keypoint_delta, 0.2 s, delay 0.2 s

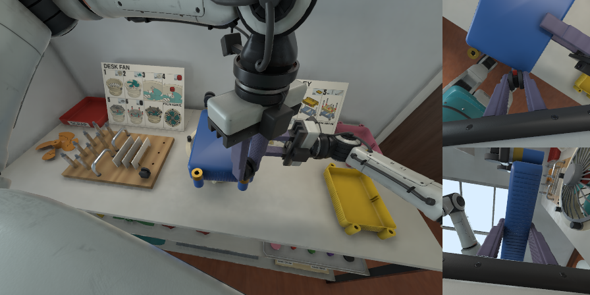R 59 322 310, -100 -2 6, -2 100 1, 44. L 49 274 191, 0 100 0, 84 0 54, 27. Base. Head 23 48. Camera 598, 0 74 67, 100 0 0

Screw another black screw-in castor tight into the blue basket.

R486500514499509474499491474 L500500500493500462504499538 B500500500
